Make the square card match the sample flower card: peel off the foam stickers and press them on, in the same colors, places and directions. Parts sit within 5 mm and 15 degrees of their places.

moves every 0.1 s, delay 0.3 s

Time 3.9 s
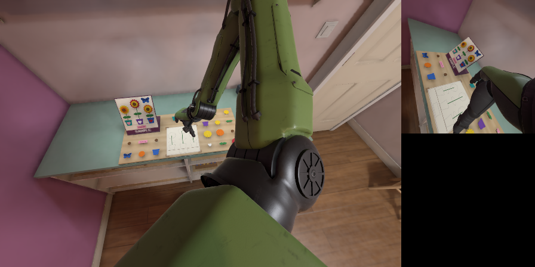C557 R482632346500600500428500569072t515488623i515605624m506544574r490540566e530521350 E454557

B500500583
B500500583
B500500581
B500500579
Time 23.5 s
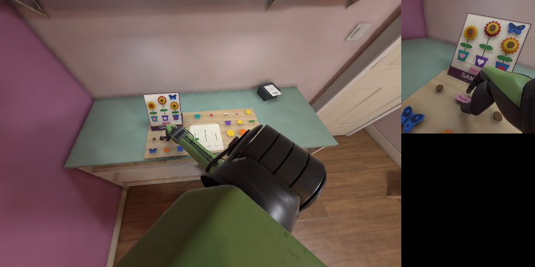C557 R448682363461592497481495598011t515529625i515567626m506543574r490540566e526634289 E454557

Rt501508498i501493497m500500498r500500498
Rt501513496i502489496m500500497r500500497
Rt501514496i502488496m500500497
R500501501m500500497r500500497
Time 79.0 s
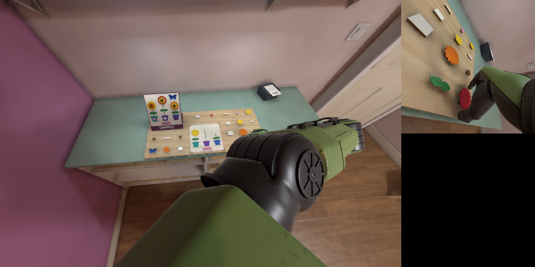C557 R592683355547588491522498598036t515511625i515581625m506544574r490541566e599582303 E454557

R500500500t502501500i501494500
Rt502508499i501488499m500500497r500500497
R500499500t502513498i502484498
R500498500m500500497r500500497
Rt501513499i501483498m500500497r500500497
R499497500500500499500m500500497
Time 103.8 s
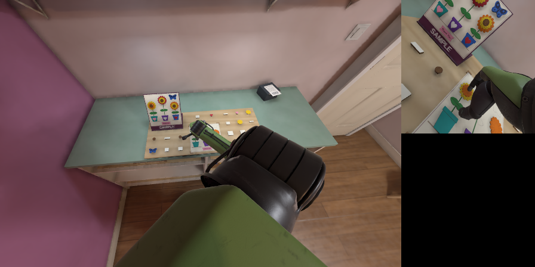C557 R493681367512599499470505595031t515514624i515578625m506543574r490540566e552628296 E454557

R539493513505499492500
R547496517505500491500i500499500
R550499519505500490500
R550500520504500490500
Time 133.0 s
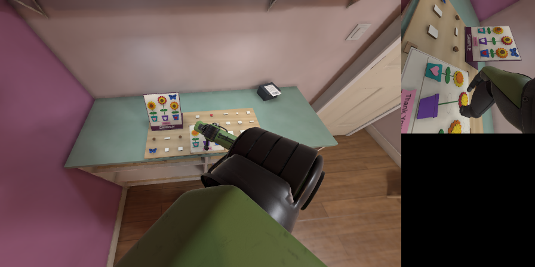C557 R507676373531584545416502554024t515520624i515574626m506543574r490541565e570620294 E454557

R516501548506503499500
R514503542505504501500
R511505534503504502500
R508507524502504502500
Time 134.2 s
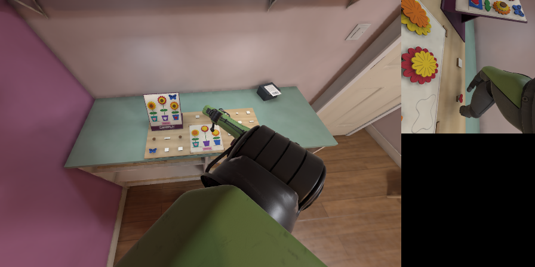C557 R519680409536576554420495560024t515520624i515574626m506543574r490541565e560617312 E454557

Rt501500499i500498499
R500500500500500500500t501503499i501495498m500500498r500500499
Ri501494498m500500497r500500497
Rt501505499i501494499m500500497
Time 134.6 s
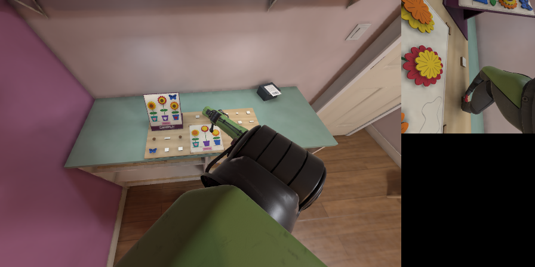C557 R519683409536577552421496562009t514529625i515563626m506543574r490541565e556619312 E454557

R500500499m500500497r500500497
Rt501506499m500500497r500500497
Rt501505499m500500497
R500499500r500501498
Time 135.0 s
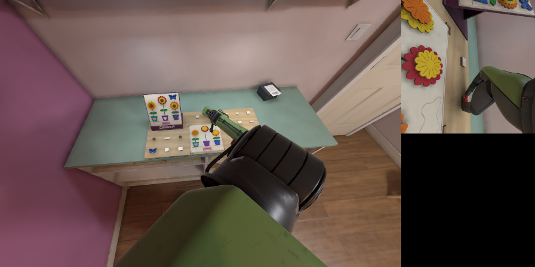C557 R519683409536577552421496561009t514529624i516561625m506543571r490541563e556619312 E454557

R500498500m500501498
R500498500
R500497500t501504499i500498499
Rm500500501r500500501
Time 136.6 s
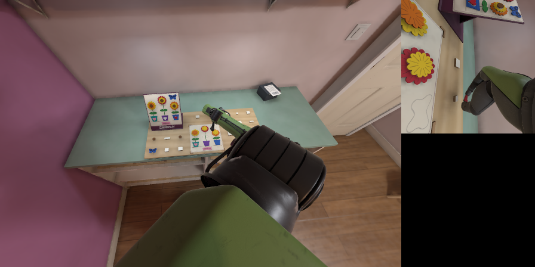C557 R519677409536576555420495560008t515530624i515561625m506544568r490542560e561617312 E454557

hold
R501500501
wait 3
R500498492500499501500
R502496484500497501500
R504496474499496502500
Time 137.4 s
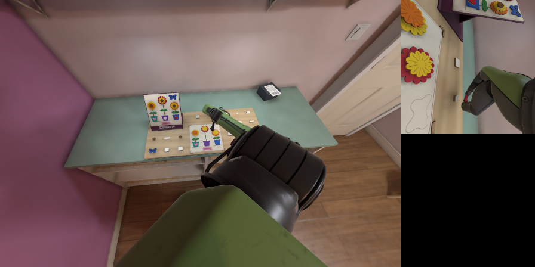C557 R519678409536576555420495560008t515530624i515561625m506544568r490542560e561617312 E454557

R505496466497496503500
R507498456495496503500t500502500
R508499449493496503500
R508499446491496504500m500499501
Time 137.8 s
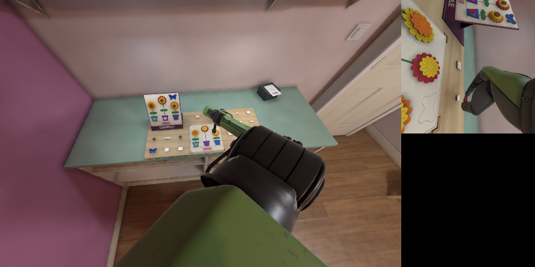C557 R520676403532577555418493557008t515530624i515561625m506544568r490542560e567615309 E454557

R508499445490497504500
R508501446489498504500
R508502448488500504500t500503499r500499501
R508505457489503505500
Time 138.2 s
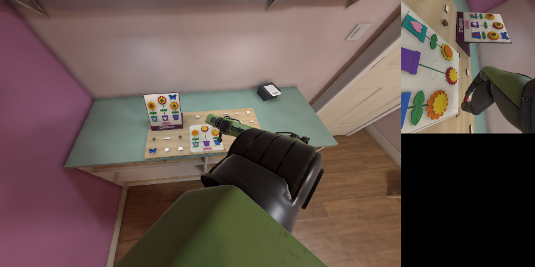C557 R523676383525583549415494552009t515529624i516561625m506544568r490542560e583606304 E454557

R506509468490505506500
R504512479492507507500
R504512488494508506500
R502507495497505503500
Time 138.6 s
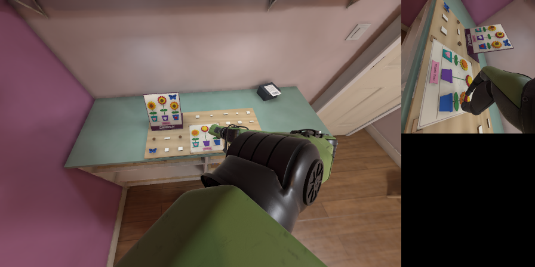C557 R525677361519592535415498553008t515529624i516561625m507543569r490541561e592596301 E454557

hold
R500500500
hold
Rt500502500i500498500
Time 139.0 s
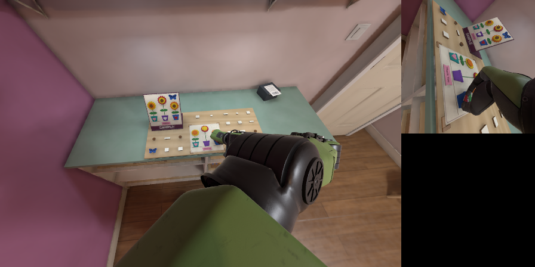C557 R526682355514596526421496561008t514529624i516561625m507543569r490541561e593597296 E454557

R501501500500501500500t500501500i500499500
Rt500499500i500501500
R500501499t500498500i500502500
Rt500496500i500503500
Ri500504500
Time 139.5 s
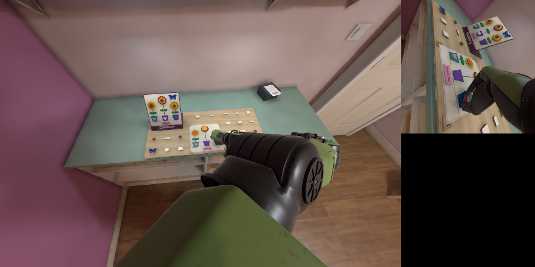C557 R527682355515596525421496562008t514529624i515561625m507543569r490541561e593598296 E454557

R500499500t501496500
R501494499500498499500t501499500i500504500m500500502r500500501
R502490498499497498500r500500503
R502492498m500500502r500500504
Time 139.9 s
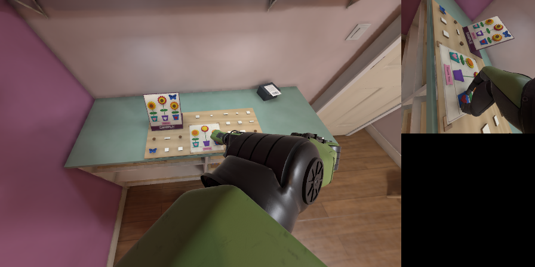C557 R527682355515596525421496562014t514526624i516565625m507543569r490541561e593598296 E454557

Ri499501500m500500502
Rm500500502
Rm500500502
R501500498500500499500m500500502
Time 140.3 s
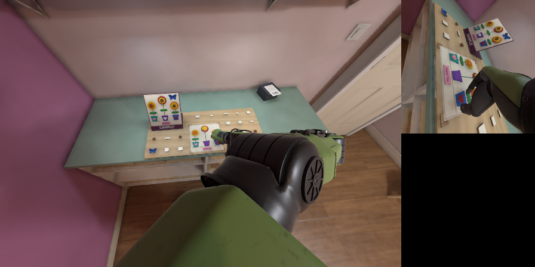C557 R527679354516596525420498560016t515525624i516568625m507543571r490541565e594593299 E454557

R506502493500501495500r500499501
R511504488499502492500
R508508490499502494500
R503511495500502499500
R500508499
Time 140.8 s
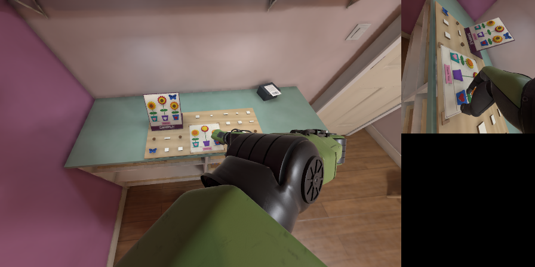C557 R529679353519595525420500560016t515525624i515569625m507543573r490540566e595593299 E454557

Ri500502501
hold
Ri500505501
R505505497t500495501i500511502
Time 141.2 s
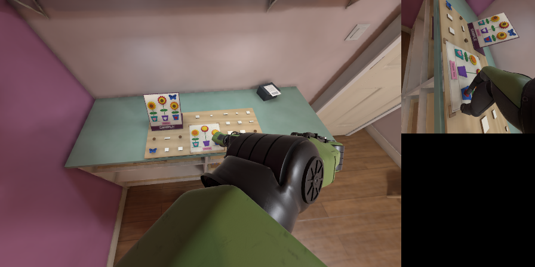C557 R530682352523594524422503562015t515525624i515566624m507543574r490540566e594597296 E454557

R505497496499499498500i500513502
R502489497499498498500t500496500i500515502
R488487500500500502500i500509501
R475488502501503507500i500499500
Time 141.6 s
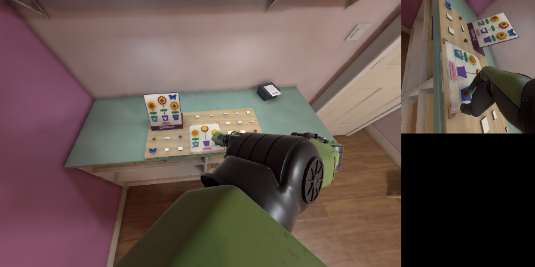C557 R530682352523594524422503562015t515524624i515565624m507543574r490540566e594597296 E454557

R466491502501506512500i500495499
R462494504500508514500
R460497505500509515500
R460499505499510515500i500499500
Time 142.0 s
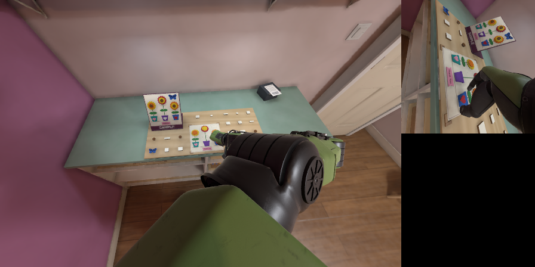C557 R525677351520595524422500563026t515520624i515578626m507543574r490540566e594596297 E454557

R459500505498510515500
R457500506498510515500
R454500506497510515500
R453500506496509514500
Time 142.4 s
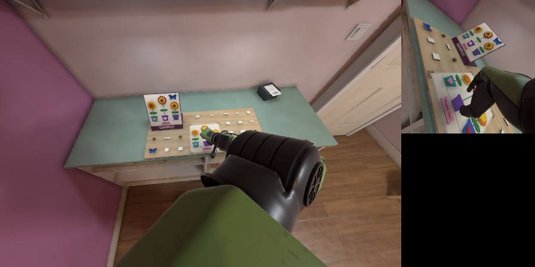C557 R508676353502598522433485572023t515520624i515574625m507543574r490540566e585610290 E454557

R451500506495509514500
R449500507494509513500
R448500506493508512500
R448500506493506511500
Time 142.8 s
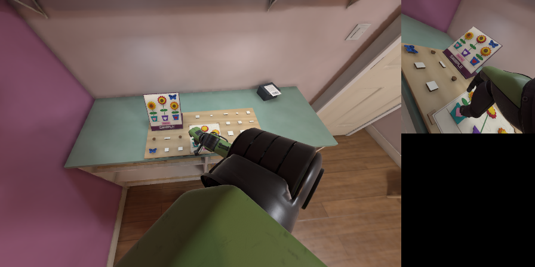C557 R487676355484597518448476582023t515520624i515573625m507543574r490540566e568624284 E454557

R448500506493505509500
R448500506493504508500
R448500506492503507500
R449501506492503505500
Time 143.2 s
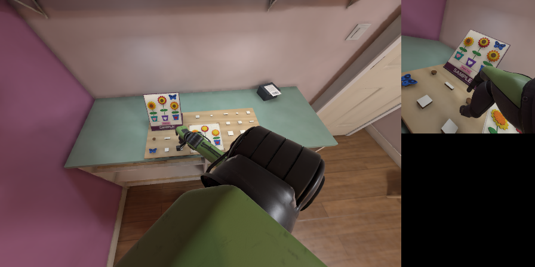C557 R464676358468594511463477590023t515520624i515573625m507543574r490540566e546633282 E454557

R454503506492502503500
R461506505493501501500
R471507504494500500500
R480508502495500499500
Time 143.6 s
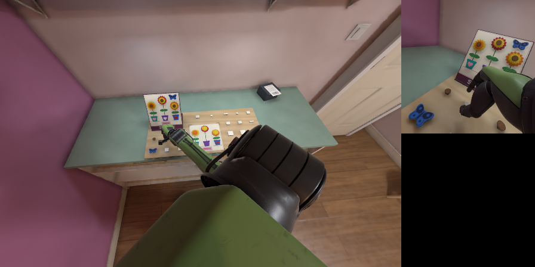C557 R442676360459591502470484594023t515520624i515573625m507543574r490540566e524634286 E454557

R490505501
hold
hold
R501508500499500500500t500503500i500496500
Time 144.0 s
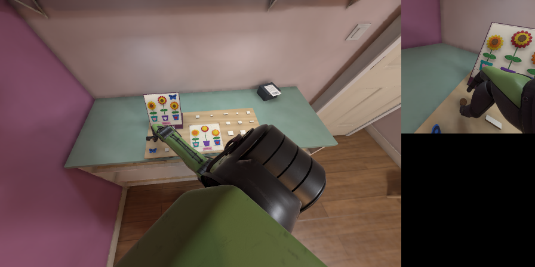C557 R428679361459591494471493595023t515520624i515573625m507543574r490540566e510631291 E454557

R500515500498500499500t500511500i500488500
R500511500t500511500
Rt500510500i500495500
R501502499t500499500i500499500
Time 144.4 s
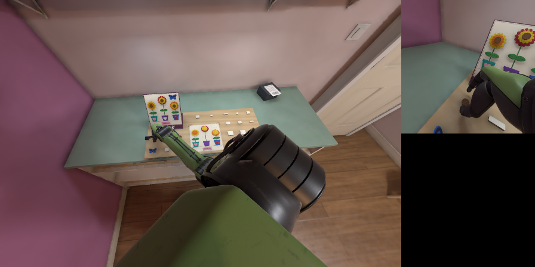C557 R427681361459591493471494595022t515521624i515572625m507543574r490540566e509631292 E454557

R500502500500500500500t500503499i501496499r500500499
Rt500507497i501490497m500500497r500500497
Rt501512497i502487496
R501501500i502489496m500500497r500500497
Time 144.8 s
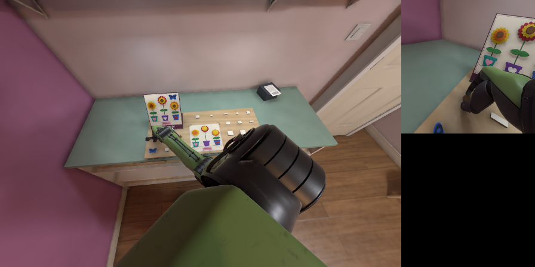C557 R427683361460591492471496596009t516530625i515563626m507543574r490540566e508631292 E454557

R501500500t500513497i502489497m500500497r500500497
R501499500t500510497i501490497m500500497r500500497
R500498500t499506499i500494499m500500497r500500497
R500498501t500504499i501495499m500500497r500501497
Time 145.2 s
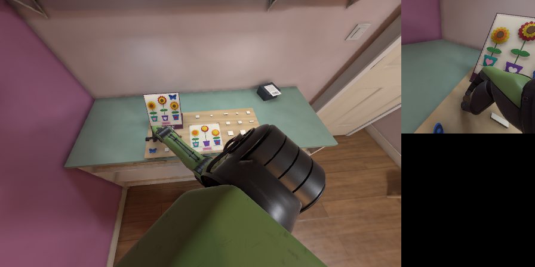C557 R427683361460591492471496596007t516530624i516560625m507543571r490540563e508631292 E454557

R500497501m500500497
R500497500i501495498m500501498r500501499
R500497500t500506498r500501499
R500496499501500501500r500501500
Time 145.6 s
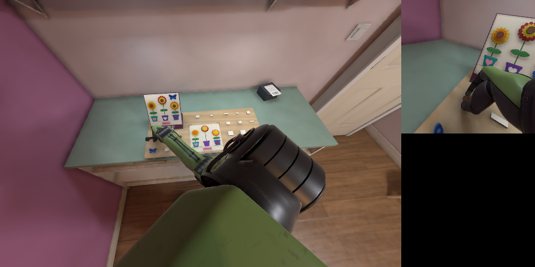C557 R427683361460591492471496596008t515530624i516561625m507543567r490540559e508631292 E454557

R500493499i500496499
R501490499501500501500t501505499
R500489500501500501500
R500493500
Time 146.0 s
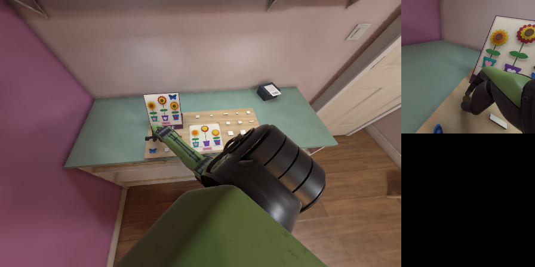C557 R427681361459591492471495595008t515530624i516561625m507544565r490542558e509631292 E454557

hold
hold
hold
hold
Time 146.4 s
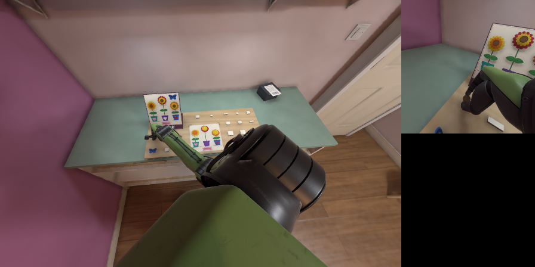C557 R427677361458591494471493595008t516530624i515561625m507544565r490542558e509631291 E454557

R499500500
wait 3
R507498501501500500500t500503500m500500501
R515496502502500499500i500496499r500500501
R524496504503501497500m499500502
R531496506503501495500r500500502
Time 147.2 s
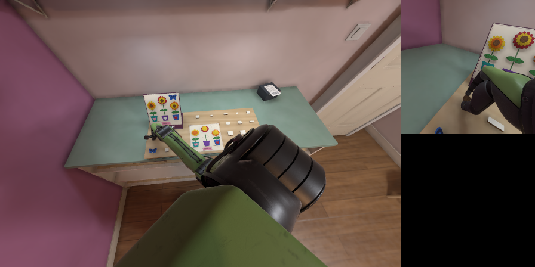C557 R427678361458591494471493595008t516530624i515561625m507544565r490542558e509631291 E454557

R540498507503501493500
R547498508504500491500
R550499509504500490500
R551499509504500489500
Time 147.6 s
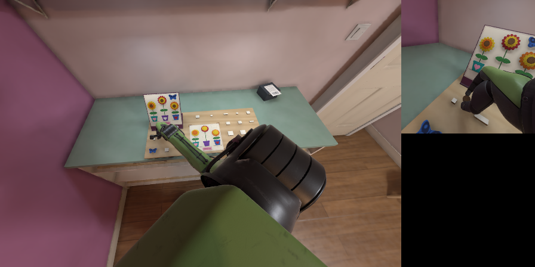C557 R437676363462592497471491595008t516529625i515561625m506544567r490542559e517633291 E454557

R551499509504500488500
R550500509503500488500
R549501509503500488500t500503499i500497499m500500501r500499500
R547502509502500487500
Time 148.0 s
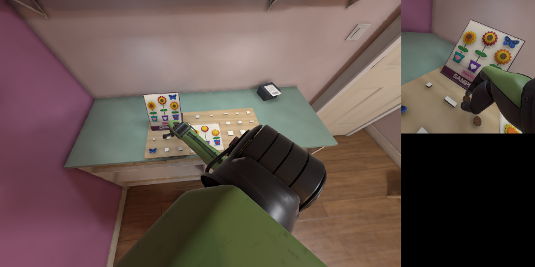C557 R458676367476597503470489595008t516529625i515561625m506544567r490542560e533633292 E454557

R539504508501501489500
R530507507500502492500m500500501r500500501
R519510505499502494500
R511511502498502496500
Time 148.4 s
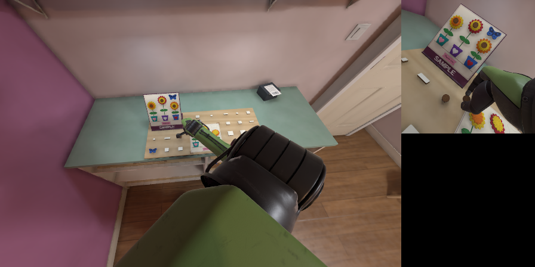C557 R480676371494600508468491594008t516529624i515561625m506544568r490541560e548629295 E454557

R505507501
hold
hold
hold
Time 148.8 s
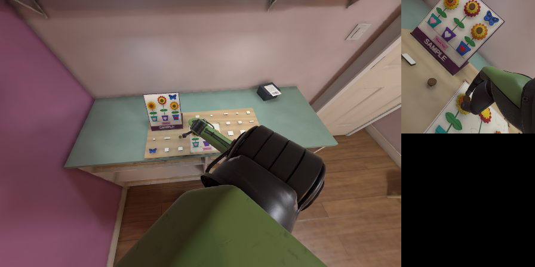C557 R490680373503600506470495595008t515529624i515561625m506544568r490541561e552627297 E454557

R500501500t500501500i500499500
Rt500501500i500499500
R500501500t500498500i500501500
Rt500497500i500503500
Rt500496500i500504500
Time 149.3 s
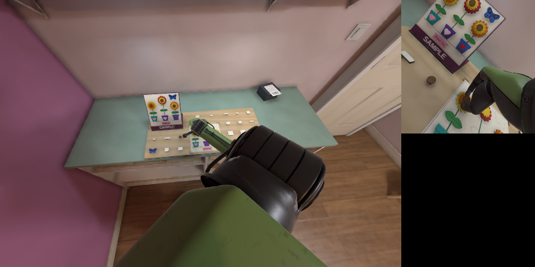C557 R491681373503600506471495595009t515529624i515561625m506544568r490541561e552627297 E454557

R500499499i500505500m500500501r500500501
R501494497t500499500m500500502r500499503
R501490496501499500500m500499504r500499503
R501492497r500499503
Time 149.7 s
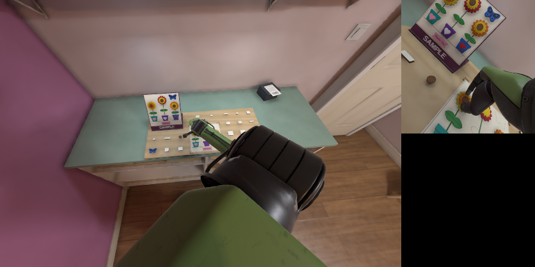C557 R491681373503600506471495595013t515526624i516564625m506544569r490541561e552627297 E454557

Rm500500502r500500502
Rm500500502
hold
R500500499499500499500
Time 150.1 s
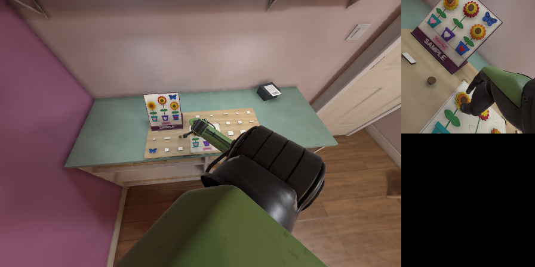C557 R491678372503600507470494595015t515525624i516568625m506543572r490540565e554627297 E454557

R503501493496500494500
R505503488493501490500
R503507492494501493500
R500511497496501497500
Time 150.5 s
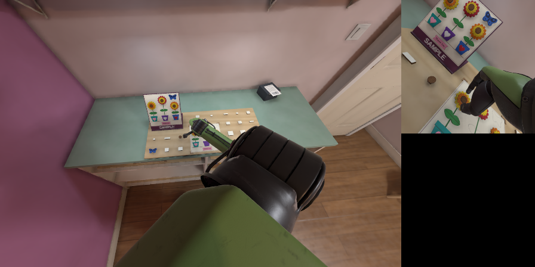C557 R491678371505600506470496595015t515525624i516568625m506543574r490540566e554627297 E454557

R500508499
Ri500501501
Ri500501501
R501507499
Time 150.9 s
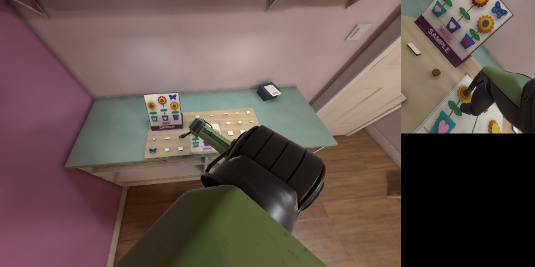C557 R493680369513599499471505596015t515525624i515567625m506543574r490540566e550628297 E454557

R501506499t500496500i500506500
R501498498500499499500t500495500i500509500
R499490498501499501500i500510501
R487487498503500506500i500505500
R476491495502501511500i500499500
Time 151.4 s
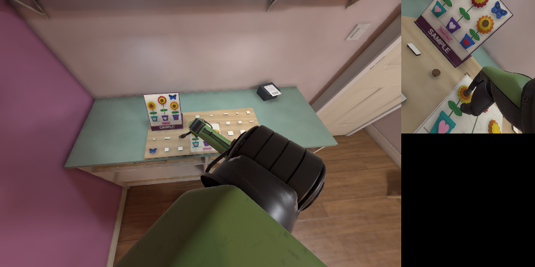C557 R493680369513599499471505596016t515525624i515567625m506543574r490540566e550628298 E454557

R469495494502502515500
R467498495501503516500i500498500
R467502495500504516500
R469505496499504515500
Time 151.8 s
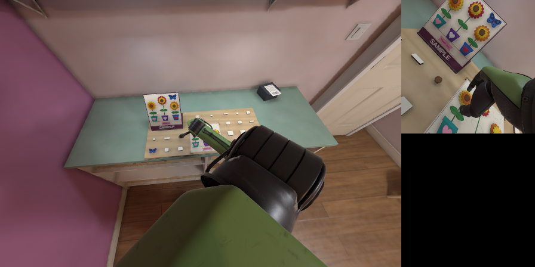C557 R487676367505600502471500596024t515521624i515576625m506543574r490540566e550628296 E454557

R477508497498504512500
R485510497498503508500
R492507498499502504500
hold
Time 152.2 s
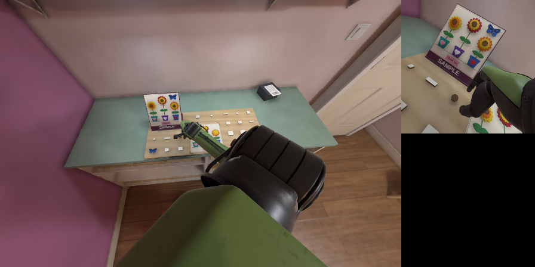C557 R473677365482598502477493597024t515520624i515574625m506543574r490540566e544631292 E454557

R500501500
R500501500500500500500
hold
R500501500t500504500i500496500
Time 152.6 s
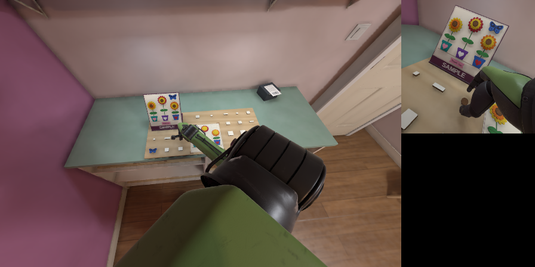C557 R468679365475597501480494598024t515520624i515574625m506543574r490540566e541632290 E454557

R500507500499500499500t500512500i500488500
R500513500498500499500t500512500i500488500
R500510500t500503500i500495500
Rt500505498i500494498m500500499r500500499
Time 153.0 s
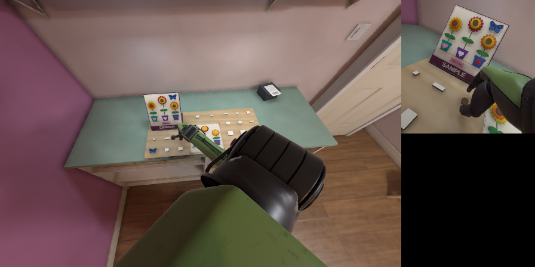C557 R468680365475597501480494598020t515522624i515572626m506543574r490540566e541632290 E454557

Rt501509497i502491497m500500497r500500497
Rt501513496i502488496
Rm500500497r500500497
Rm500500497r500500497
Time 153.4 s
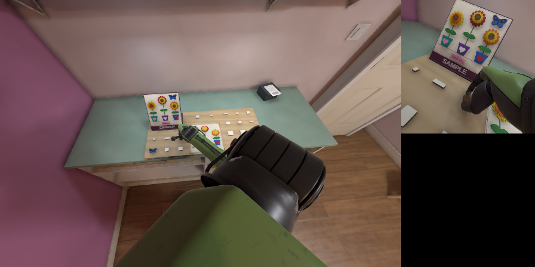C557 R468683365475597500480495598007t515531624i515562625m506543574r490540565e540632290 E454557

R500500500m500500497
R500499500t500507498i501493498m500500497r500500497
R500498500t500503499i500496499m500500497
Rm500500497r500501498
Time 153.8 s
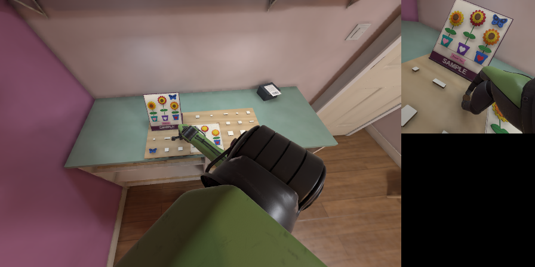C557 R468683365475597499480496598006t515532623i516562625m506543570r490540561e540632290 E454557

R500497500m500501498
R500497500r500502499
R500497500t501505499
R500497500501500501500
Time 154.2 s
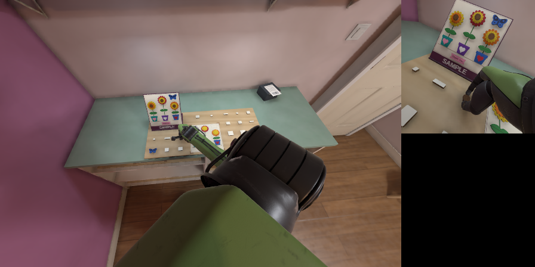C557 R469683364476597499480496598007t515531624i515562625m507544566r490541558e540632290 E454557

R500495500
R500493500t500504499
R500491500501500500500t500503499i501497499
R500489499502499500500t500503499i501496499m500500499
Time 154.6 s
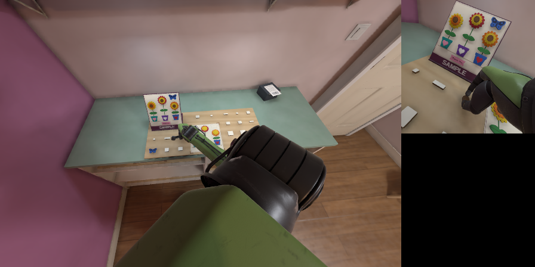C557 R469682365475597500480495598004t516533623i516559624m507544565r490543558e540632290 E454557

R500493499t499494502i499505502m500499509r500498509
Rt499499501i499501501m500499508r500498508
R500500500t499497502i499502502m500500508
Rt500502500i500498499m500500502
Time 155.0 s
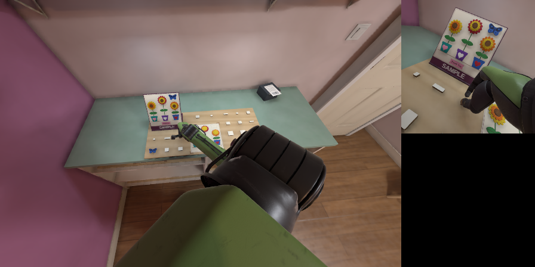C557 R468678364474597502480493598000t516537622i517556623m507544565r490542558e542632290 E454557

Rt501504499i501496498
Rt500500499i500500499
Rt500491501i499510501
Rt500484502i499516502
Rt500486501i499514501m500500501r500500501
